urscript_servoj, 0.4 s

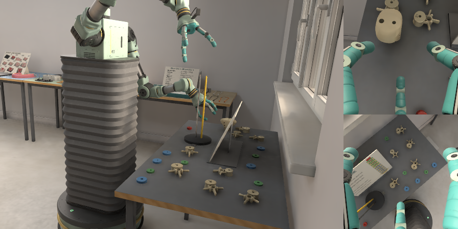R joints 129 30 -125 92 116 -95 -117, 619 -280 493, 44 -36 -82, -87 -40 -29, 142, tips 0 -82 147, 71 41 147, -71 41 147. L joints 18 6 -7 94 20 -77 155, 623 237 101, 72 7 -69, 43 -83 36, 89, tips 0 56 147, 49 -28 147, -39 -23 147. Torso joints 448. Base. Camera 908 -1460 523, -29 92 -25, 95 31 5
servoj([2.2591, 0.5307, -2.1793, 1.6036, 2.0273, -1.6501, -2.0437]) # right
rq_move(0) # right
set_thumb([0.000, -0.082, 0.147]) # right
set_index([0.071, 0.041, 0.147]) # right
set_middle([-0.071, 0.041, 0.147]) # right
servoj([0.3113, 0.1070, -0.1138, 1.6353, 0.3496, -1.3445, 2.7042]) # left
rq_move(95) # left
set_thumb([0.000, 0.056, 0.147]) # left
set_index([0.049, -0.028, 0.147]) # left
set_middle([-0.039, -0.023, 0.147]) # left
set_torso([0.448])
set_base([0.000, 0.000, 0.0000])

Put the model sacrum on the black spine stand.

servoj([2.2595, 0.5303, -2.1791, 1.6025, 2.0284, -1.6509, -2.0447]) # right
servoj([0.5214, 0.1247, -0.0708, 1.3412, 0.4118, -1.3026, 2.6004]) # left
set_thumb([0.000, 0.057, 0.147]) # left
set_middle([-0.040, -0.023, 0.147]) # left
set_base([0.000, 0.000, 0.0002])
